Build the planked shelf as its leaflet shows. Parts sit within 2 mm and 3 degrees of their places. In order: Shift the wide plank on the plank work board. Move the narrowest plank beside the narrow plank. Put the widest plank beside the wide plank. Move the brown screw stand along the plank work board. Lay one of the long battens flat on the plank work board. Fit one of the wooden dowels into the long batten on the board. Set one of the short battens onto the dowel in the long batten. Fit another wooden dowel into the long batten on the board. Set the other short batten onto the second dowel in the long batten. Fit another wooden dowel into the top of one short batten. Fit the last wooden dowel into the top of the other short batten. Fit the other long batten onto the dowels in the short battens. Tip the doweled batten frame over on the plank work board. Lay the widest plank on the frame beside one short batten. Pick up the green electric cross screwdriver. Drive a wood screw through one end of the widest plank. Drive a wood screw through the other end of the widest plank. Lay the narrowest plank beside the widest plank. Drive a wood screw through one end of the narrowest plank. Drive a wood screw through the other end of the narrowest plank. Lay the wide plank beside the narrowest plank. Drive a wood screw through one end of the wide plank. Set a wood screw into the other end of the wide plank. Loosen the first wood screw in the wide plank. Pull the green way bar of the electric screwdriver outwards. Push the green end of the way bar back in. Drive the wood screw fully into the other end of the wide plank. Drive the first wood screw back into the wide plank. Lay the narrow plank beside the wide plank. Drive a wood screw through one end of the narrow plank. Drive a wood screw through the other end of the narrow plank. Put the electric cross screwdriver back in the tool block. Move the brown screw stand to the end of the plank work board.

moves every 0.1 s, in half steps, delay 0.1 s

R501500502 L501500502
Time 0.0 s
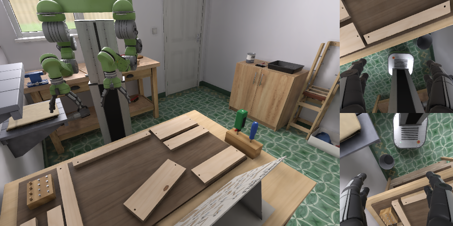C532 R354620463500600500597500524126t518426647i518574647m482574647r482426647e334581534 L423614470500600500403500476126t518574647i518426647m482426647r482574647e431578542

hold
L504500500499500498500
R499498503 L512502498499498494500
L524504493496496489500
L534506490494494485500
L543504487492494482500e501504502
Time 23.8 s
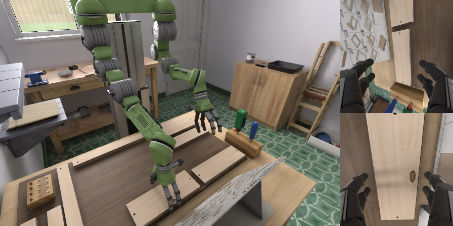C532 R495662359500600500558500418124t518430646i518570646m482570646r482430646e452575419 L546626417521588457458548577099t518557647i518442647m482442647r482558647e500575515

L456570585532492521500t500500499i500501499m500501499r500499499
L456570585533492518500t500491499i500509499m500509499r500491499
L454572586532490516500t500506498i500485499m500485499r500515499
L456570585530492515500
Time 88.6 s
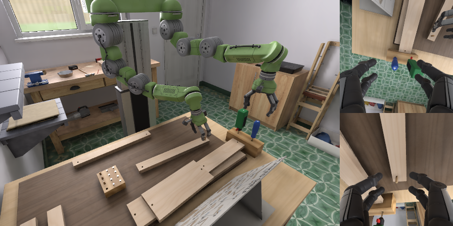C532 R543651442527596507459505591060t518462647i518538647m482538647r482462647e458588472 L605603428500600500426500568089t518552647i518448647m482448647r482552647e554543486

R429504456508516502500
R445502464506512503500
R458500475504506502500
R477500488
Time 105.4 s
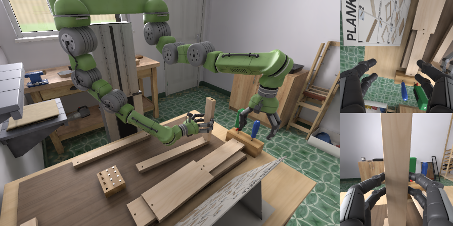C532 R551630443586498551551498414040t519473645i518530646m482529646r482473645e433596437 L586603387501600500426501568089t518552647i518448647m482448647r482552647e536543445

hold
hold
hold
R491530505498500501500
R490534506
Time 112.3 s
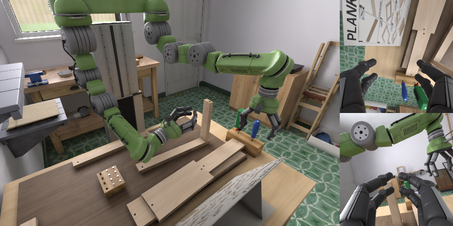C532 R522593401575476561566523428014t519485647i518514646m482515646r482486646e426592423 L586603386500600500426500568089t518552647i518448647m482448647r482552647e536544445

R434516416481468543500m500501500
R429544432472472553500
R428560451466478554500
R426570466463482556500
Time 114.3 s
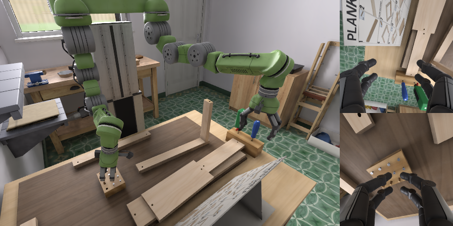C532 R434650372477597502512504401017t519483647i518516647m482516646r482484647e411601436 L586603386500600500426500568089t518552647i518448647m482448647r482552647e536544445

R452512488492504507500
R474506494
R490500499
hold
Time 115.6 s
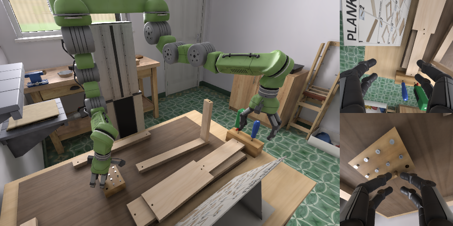C532 R425658369472596498508500400017t519483647i518516646m482516646r482484647e408605440 L586603386500600500426500568089t518552647i518448647m482448647r482552647e536544445

hold
hold
Ri500501500
R498502501t500505500i500496500m500495500r500505500
R498500501
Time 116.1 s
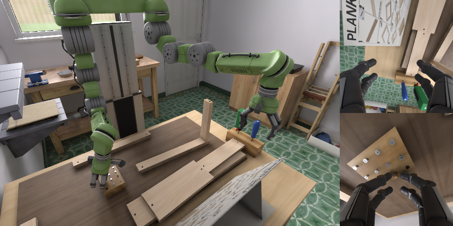C532 R426658369473596498509500400017t518483647i518516646m482516646r482484647e408605440 L586603387500600500426500568089t518552647i518448647m482448647r482552647e536544445

Rt500505500i500496500m500495500r500506500
Rt500505500i500495500m500495500r500506500
Rt500505500m500495500r500506500
Rt500505500i500495500m500495500r500506500
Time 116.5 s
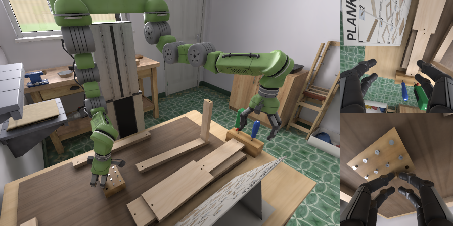C532 R426658369473596498508500400008t518489647i518513647m482511647r482490647e408605440 L586603386500600500426500568089t518552647i518448647m482448647r482552647e536544445

Rt500500499i500494500m500495500
Rt500502499i500498499m500498500r500502499
Rt500506498i500493497m500494497r500506497
Rt500507498i500491496m500493496r500508496
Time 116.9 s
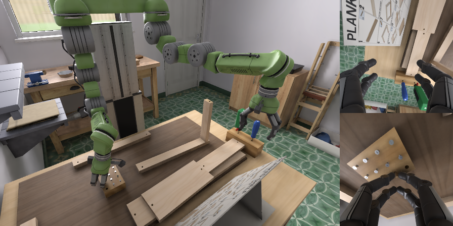C532 R426657369473596497508500400006t518490647i518512648m482507647r482494648e408605440 L586603387500600500426500568089t518552647i518448647m482448647r482552647e536544445

hold
hold
hold
hold
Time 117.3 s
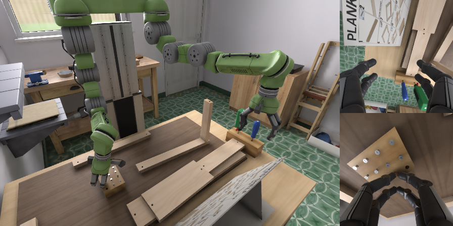C532 R426658369473596498508500400004t518492647i518511647m482507646r482494647e408605440 L586603386500600500426500568089t518552647i518448647m482448647r482552647e536544445

R499488503
R499476503
R498462501t500504498i500493497m500495498r500506497
R502458503m500496498
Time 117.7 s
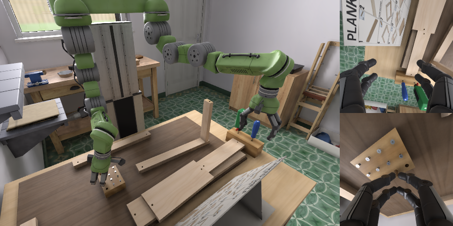C532 R426655369473596498509500400004t518492647i518511647m482507646r482494647e408605440 L586603386500600500426500568089t518552647i518448647m482448647r482552647e536544445

R521458513502494503500i500494498r500505498
R547464526506486506500
R572480542508480507500
R591498554508478507500
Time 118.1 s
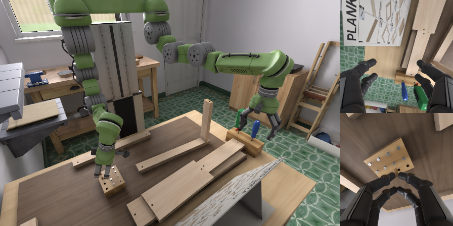C532 R432647373470595498515502401004t518491647i518511647m482507646r482495646e409601439 L586603386500600500426500568089t518552647i518448647m482448647r482552647e536544445

R597510562506474503500
R595516566503470498500
R583520565500468496500i500493497m500494498r500506497
R572520562496470493500t500505498i500492497r500507497
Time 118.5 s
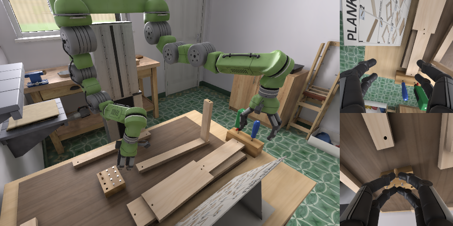C532 R451649385469595495533506406004t518491647i518511647m482507646r482495647e413599439 L587603386500600500426500568089t518552647i518448647m482448647r482552647e536544445

R557518552495474491500
R542518541495478491500
R522522522
R507524508500496496500i500494498m500495498r500505498
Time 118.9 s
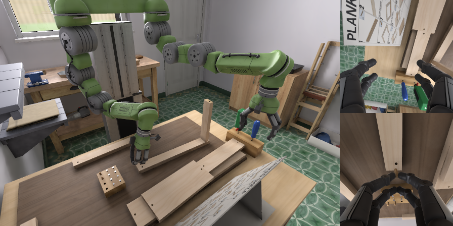C532 R463653394475596486550501413004t518492647i518511647m482507646r482495646e413601443 L586603387500600500426500568089t518552647i518448647m482448647r482552647e536544445

R498518501
Rt500504499
hold
hold
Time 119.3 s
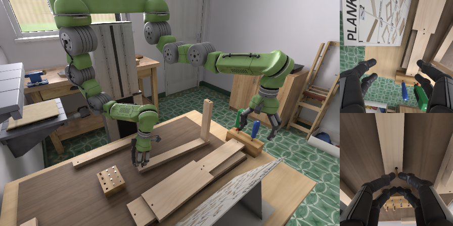C532 R463656394476596486550500413004t518491647i518511647m482507646r482495646e412602443 L586603386500600500426500568089t518552647i518448647m482448647r482552647e536544445

hold
hold
R501500502
hold
hold
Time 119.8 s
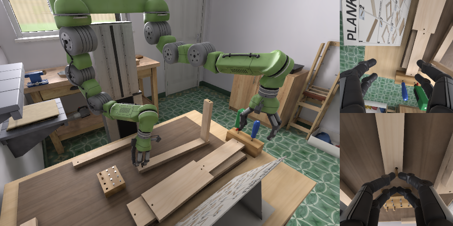C532 R463656395476596486550500413004t518491647i518511647m482507646r482495646e412602443 L586603386500600500426500568089t518552647i518448647m482448647r482552647e536544445

hold
R497498502496500500500
R498498504493500499500
R498500504490500499500
R497502502493500499500
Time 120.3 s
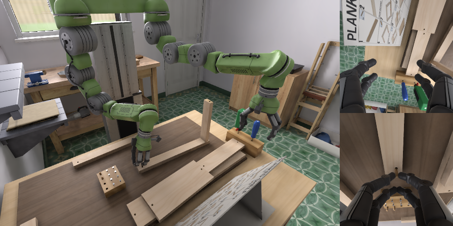C532 R463656395476596484550498413004t518491647i518511647m482507646r482495646e412603444 L586603386500600500426500568089t518552647i518448647m482448647r482552647e536544445

R497508502496500500500
R498512501
Re499484503
Re500484500 Le502500499
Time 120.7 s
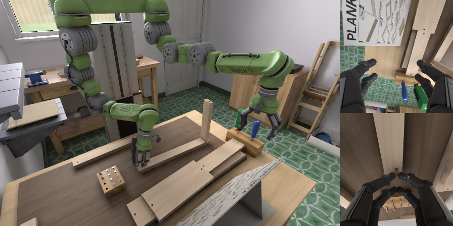C532 R463658395476595481550495413004t518491647i518511647m482507646r482495646e410603444 L586603386500600500426500568089t518552647i518448647m482448647r482552647e536544445

hold
hold
Rt500504498i500496498m500496498r500504498
Rt500501500i500498500m500499500r500501500
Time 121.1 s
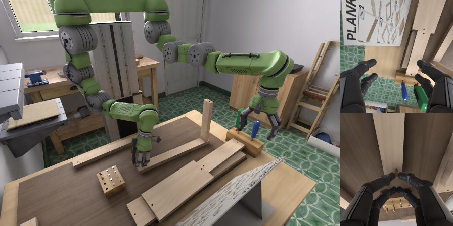C532 R463658395476595481550495414004t518491647i518511647m482507646r482495646e410601445 L586603387500600500426500568089t518552647i518448647m482448647r482552647e536544445

Rt500499500i500501500m500501500r500499500
Rt500498500i500501500m500501500r500499500
Rt500498500i500502500m500502500r500498500
Rt500497500i500502500m500503500r500497500
Rt500495500i500505500m500506500r500493500
Rt500494500i500505500m500507500r500492500
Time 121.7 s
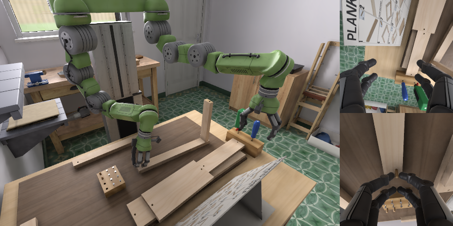C532 R463658395476595481550495413009t518488648i518514647m482509647r482492647e410601445 L586603386500600500426500568089t518552647i518448647m482448647r482552647e536544445

Rt500496499i500503500r500493500
Rt500499499i500500499
hold
Ri500499500
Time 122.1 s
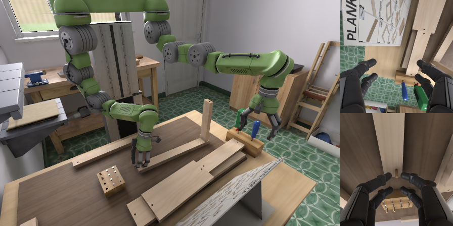C532 R463658395476595481550495413018t518483647i518517647m482516647r482484647e410601445 L586603386500600500426500568089t518552647i518448647m482448647r482552647e536544445

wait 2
R498478501t500494500i500505500m500506500r500495500
R496454498500496500500t500489500i500511500m500511500r500489500
R493436483504484500500t500485500i500516500m500516500r500484500
R485436462511468499500t500483500i500518500m500518500r500482500
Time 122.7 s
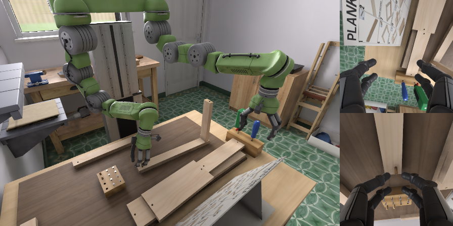C532 R463654394476595480551495414027t518478647i518521647m482521647r482479647e410600445 L586603386500600500426500568089t518552647i518448647m482448647r482552647e536544445

R471468433515456498500t500487500i500514500m500514500r500486500
R457504409518450499500
R446516397518446499500
R442504397516446496500
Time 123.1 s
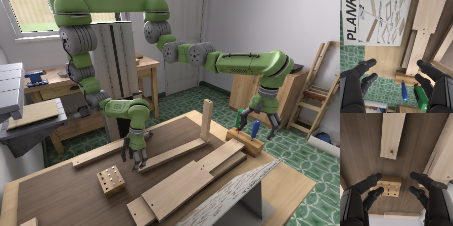C532 R458647382483597484572502431062t518461647i518539647m482539647r482461647e411600442 L586603387500600500426500568089t518552647i518448647m482448647r482552647e536544445

R437482405511446496500
R433462411509446495500
R431450415507448496500
R427446420505448497500e501492442
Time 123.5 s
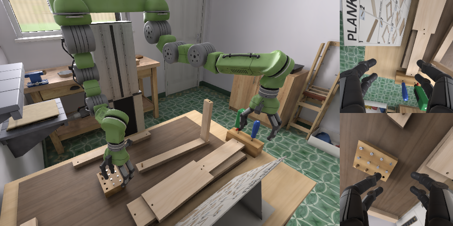C532 R446645363491599489593504463064t518460647i518540647m482540647r482460647e412600434 L586603386500600500426500568089t518552647i518448647m482448647r482552647e536544445

R424452423503448498500
R421462423501446497500
R416480421499448498500
R413502423499450498500
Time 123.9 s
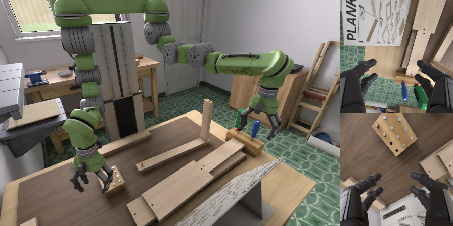C532 R431635346498599490600502500064t518460647i518540647m482540647r482460647e411598422 L586603386501600500426500568089t518552647i518448647m482448647r482552647e536544445

R415524428497452499500
R419542431497456499500
R421556434497462499500
R425562437496466500500
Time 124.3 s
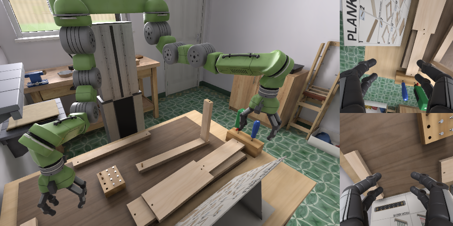C532 R414639331503599490594501533064t518460647i518540647m482540647r482460647e406598411 L586603386501600500426500568089t518552647i518448647m482448647r482552647e536544445

R429566439495470499500
R431566440495474499500
R435556443496480500500
R443544448496488500500
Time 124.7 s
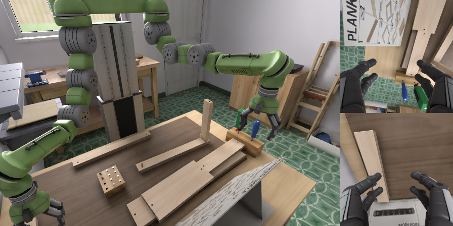C532 R399652317507599490585500553064t518460647i518540647m482540647r482460647e400595401 L586603386501600500426500568089t518552647i518448647m482448647r482552647e536544445

R455526457497494499500
R467514470
R482504485
hold
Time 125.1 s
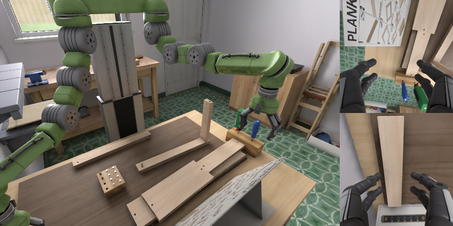C532 R389659308509599489581499558064t518460647i518540647m482540647r482460647e395588391 L586603386501600500426500568089t518552647i518448647m482448647r482552647e536544445

hold
hold
hold
hold
